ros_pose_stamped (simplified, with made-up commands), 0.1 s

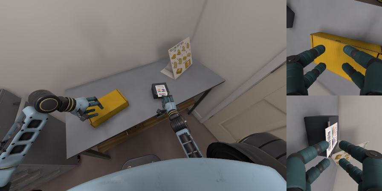R 471 -250 104, 96 -8 -26, 25 -2 97, 16, tips 19 -17 130, 19 16 130, -19 16 130, -19 -16 130. L 427 178 191, 26 -43 -86, -44 74 -50, 30, tips 18 23 131, 19 -23 131, -19 -23 131, -19 23 131. Base. Head -12 53. Camera 124 -15 654, 59 -13 -80, -21 -98 0
right_pose: {position: {x: 0.4708, y: -0.2503, z: 0.1040}, orientation: {x: 0.581, y: 0.538, z: 0.414, w: 0.448}}
right_gripper: {position: 0.0160}
right_thumb: {thumb_x: 0.0185, thumb_y: -0.0165, thumb_z: 0.1303}
right_index: {index_x: 0.0186, index_y: 0.0157, index_z: 0.1302}
right_middle: {middle_x: -0.0186, middle_y: 0.0161, middle_z: 0.1301}
right_ring: {ring_x: -0.0186, ring_y: -0.0157, ring_z: 0.1300}
left_pose: {position: {x: 0.4273, y: 0.1785, z: 0.1908}, orientation: {x: -0.256, y: 0.931, z: -0.251, w: 0.069}}
left_gripper: {position: 0.0299}
left_thumb: {thumb_x: 0.0184, thumb_y: 0.0230, thumb_z: 0.1312}
left_index: {index_x: 0.0186, index_y: -0.0231, index_z: 0.1313}
left_middle: {middle_x: -0.0186, middle_y: -0.0232, middle_z: 0.1306}
left_ring: {ring_x: -0.0186, ring_y: 0.0226, ring_z: 0.1307}
base: {forward: 0.0000, left: 0.0000, turn_left: 0.000}
head: {pan: -0.214, tilt: 0.927}

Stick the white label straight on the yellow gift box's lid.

right_pose: {position: {x: 0.4844, y: -0.2495, z: 0.0799}, orientation: {x: 0.566, y: 0.523, z: 0.431, w: 0.469}}
right_gripper: {position: 0.0222}
right_thumb: {thumb_x: 0.0185, thumb_y: -0.0193, thumb_z: 0.1312}
right_index: {index_x: 0.0186, index_y: 0.0195, index_z: 0.1312}
right_middle: {middle_x: -0.0186, middle_y: 0.0187, middle_z: 0.1310}
right_ring: {ring_x: -0.0186, ring_y: -0.0183, ring_z: 0.1309}
left_pose: {position: {x: 0.4275, y: 0.1786, z: 0.1907}, orientation: {x: -0.256, y: 0.931, z: -0.251, w: 0.069}}
left_gripper: {position: 0.0297}
left_thumb: {thumb_x: 0.0184, thumb_y: 0.0228, thumb_z: 0.1309}
left_index: {index_x: 0.0186, index_y: -0.0233, index_z: 0.1306}
left_middle: {middle_x: -0.0186, middle_y: -0.0235, middle_z: 0.1306}
left_ring: {ring_x: -0.0186, ring_y: 0.0229, ring_z: 0.1308}
base: {forward: 0.0000, left: 0.0001, turn_left: 0.000}
